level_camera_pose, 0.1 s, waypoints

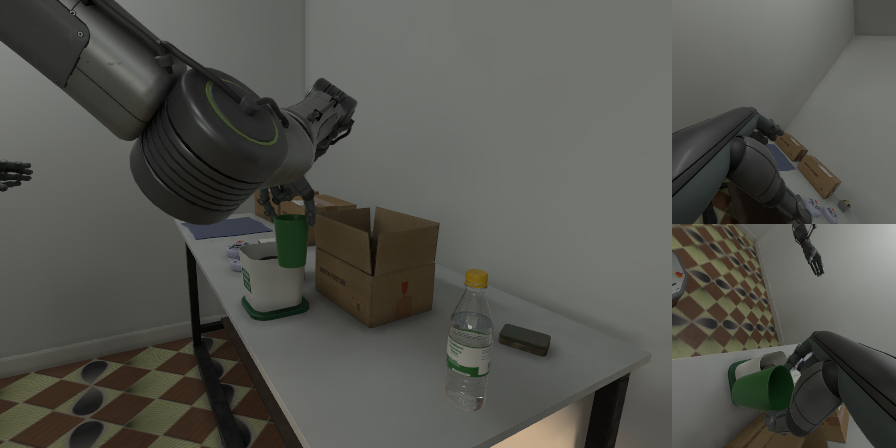R -89 160 759, 16 92 37, -92 0 40, 45, tips 18 12 148, 18 97 149, 8 53 75, -12 51 67, -26 50 61. L -855 116 1009, 94 17 30, 25 29 -93, 114, tips 18 13 147, 25 -124 148, 5 -124 149, -15 -125 145, -33 -123 122. Camera 407, 0 22 97, 100 -2 0
R478540440516592537408500540045t500500500i500500500m500500500r500500500l500500500 L286529502594517530525529407114t500500500i500500500m500500500r500500500l500500500

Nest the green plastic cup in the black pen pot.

R468534460518592536410500544030t500511499i501488499r500499500
